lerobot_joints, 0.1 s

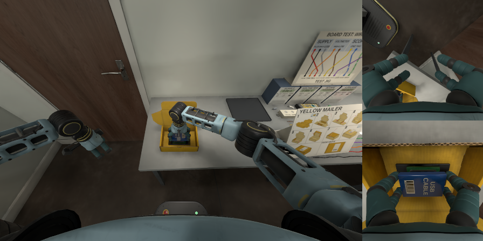R joints 62 4 -85 61 63 -80 -32, 494 12 830, 0 -1 -100, -1 100 -1, 84, tips 19 -51 131, 19 50 131, -19 50 131, -19 -51 131. L joints 77 89 -97 122 76 -70 -98, 375 365 924, 8 0 -100, 70 71 5, 49, tips 19 33 116, 19 -32 116, -19 -33 116, -19 33 116. Torso joints 760. Base. Head 0 52. Camera 129 2 1453, 61 0 -79, 0 -100 0
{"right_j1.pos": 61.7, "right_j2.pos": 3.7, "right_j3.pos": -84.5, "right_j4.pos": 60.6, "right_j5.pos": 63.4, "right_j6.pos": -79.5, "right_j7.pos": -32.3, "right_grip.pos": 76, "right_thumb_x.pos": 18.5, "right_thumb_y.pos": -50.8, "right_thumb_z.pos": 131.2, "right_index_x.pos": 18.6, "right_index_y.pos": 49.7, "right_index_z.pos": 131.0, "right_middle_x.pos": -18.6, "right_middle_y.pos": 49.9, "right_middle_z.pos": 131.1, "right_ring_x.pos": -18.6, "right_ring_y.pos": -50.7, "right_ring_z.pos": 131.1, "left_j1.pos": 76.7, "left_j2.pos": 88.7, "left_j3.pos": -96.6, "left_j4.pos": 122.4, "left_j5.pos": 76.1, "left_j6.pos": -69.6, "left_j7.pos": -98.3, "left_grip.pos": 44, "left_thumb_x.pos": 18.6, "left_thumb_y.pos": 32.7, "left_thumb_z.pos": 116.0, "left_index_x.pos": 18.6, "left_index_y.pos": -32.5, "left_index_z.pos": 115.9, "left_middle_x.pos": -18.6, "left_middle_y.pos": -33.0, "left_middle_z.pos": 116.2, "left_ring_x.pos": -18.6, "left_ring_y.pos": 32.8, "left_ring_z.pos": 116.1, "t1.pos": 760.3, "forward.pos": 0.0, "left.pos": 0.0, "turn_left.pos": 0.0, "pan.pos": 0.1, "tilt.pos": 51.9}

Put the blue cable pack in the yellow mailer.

{"right_j1.pos": 60.4, "right_j2.pos": 2.9, "right_j3.pos": -85.0, "right_j4.pos": 58.4, "right_j5.pos": 62.5, "right_j6.pos": -77.5, "right_j7.pos": -33.1, "right_grip.pos": 63, "right_thumb_x.pos": 18.5, "right_thumb_y.pos": -43.3, "right_thumb_z.pos": 132.0, "right_index_x.pos": 18.6, "right_index_y.pos": 36.7, "right_index_z.pos": 131.9, "right_middle_x.pos": -18.6, "right_middle_y.pos": 36.7, "right_middle_z.pos": 131.9, "right_ring_x.pos": -18.6, "right_ring_y.pos": -36.9, "right_ring_z.pos": 132.0, "left_j1.pos": 76.7, "left_j2.pos": 88.7, "left_j3.pos": -96.6, "left_j4.pos": 122.4, "left_j5.pos": 76.1, "left_j6.pos": -69.6, "left_j7.pos": -98.3, "left_grip.pos": 43, "left_thumb_x.pos": 18.6, "left_thumb_y.pos": 34.3, "left_thumb_z.pos": 116.3, "left_index_x.pos": 18.6, "left_index_y.pos": -33.4, "left_index_z.pos": 116.0, "left_middle_x.pos": -18.6, "left_middle_y.pos": -33.4, "left_middle_z.pos": 116.3, "left_ring_x.pos": -18.6, "left_ring_y.pos": 33.7, "left_ring_z.pos": 116.2, "t1.pos": 760.3, "forward.pos": 0.0, "left.pos": 0.0, "turn_left.pos": 0.0, "pan.pos": 0.2, "tilt.pos": 51.9}
